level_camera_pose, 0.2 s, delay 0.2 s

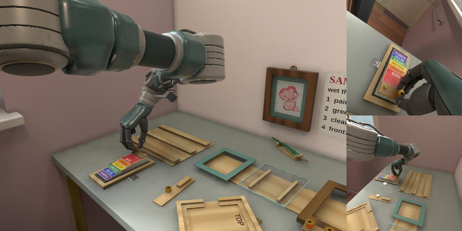R -135 394 782, -1 100 0, -81 -1 -59, 10, tips 14 35 124, 23 59 125, 6 60 125, -10 41 59, -22 40 54. Base. Camera 449, -1 35 94, 100 4 0
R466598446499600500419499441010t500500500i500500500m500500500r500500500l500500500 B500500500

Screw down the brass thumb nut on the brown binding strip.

R466598445498600501401498514000t501504499i499498499m500497499
